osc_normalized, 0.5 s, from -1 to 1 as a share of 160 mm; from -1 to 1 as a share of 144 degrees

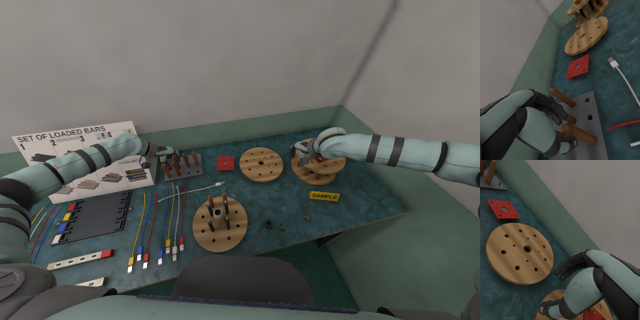R 509 -199 172, 0 0 -100, 94 34 0, 42, tips 13 12 105, 20 66 105, 6 67 106. L 518 329 108, 0 0 -100, -75 66 0, 27, tips 13 -20 104, 20 -59 105, 6 -59 105. Base. Head 3 49. Camera 80 5 663, 65 3 -76, 5 -100 0

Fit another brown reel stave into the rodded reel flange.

[0.000, 0.000, 0.000, 0.000, 0.000, 0.000, -0.06, 0.000, 0.000, 0.000, 0.000, 0.000, 0.000, 0.000, 0.000, 0.000, -0.001, -0.001, -0.128, 0.000, 0.000, 0.000, 0.32, 0.000, 0.000, 0.000, 0.000, 0.000, 0.000, 0.000, 0.000, 0.000, 0.000, 0.000, 0.000, 0.000, 0.000]
